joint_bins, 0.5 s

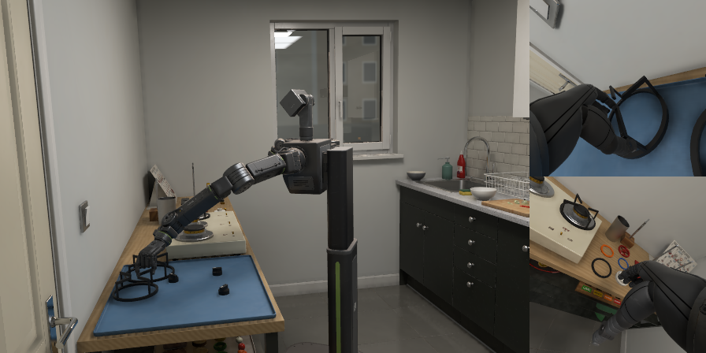R joints 93 99 -87 121 87 -59 9, 423 -396 257, -1 0 -100, 97 25 -1, 81, tips 13 -11 103, 18 89 104, 3 90 105, -10 91 102, -23 86 87. L joints 81 74 -121 57 47 -41 99, 436 751 70, 5 21 -98, -23 -95 -22, 36, tips 13 -6 105, 13 -71 105, 5 -38 53, -8 -34 48, -18 -34 43. Torso joints 828. Base. Camera -524 2018 609, 36 -92 -14, -93 -36 -3

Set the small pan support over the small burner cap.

128 128 128 128 128 128 128 255 128 128 128 128 128 128 128 128 128 128 128 128 128 128 128 172 173 159 208 114 83 68 65 128 128 128 128 128 128 128 128 128 128 128 128 128 127 127 128 128 128 128
